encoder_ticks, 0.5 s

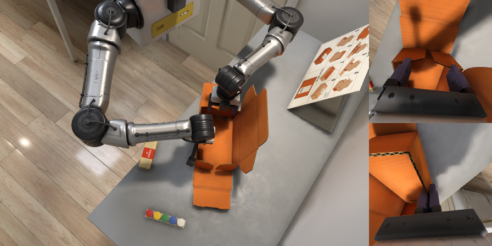R joints 75 49 -79 105 95 -88 -77, 485 -214 920, -17 20 -97, -75 -67 0, 3. L joints 87 7 -91 96 86 -90 39, 458 -73 942, 1 1 -100, 75 66 1, 79. Torso joints 285. Base. Camera 758 -595 1893, -32 35 -88, 66 75 6
2903,2604,1148,3242,3132,1042,1175,3,3035,2131,1015,3136,3027,1028,2497,79,285,0,0,2048

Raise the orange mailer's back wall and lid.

2895,2605,1144,3245,3122,1054,1194,0,3030,2117,1002,3133,3027,1046,2524,79,285,0,0,2048
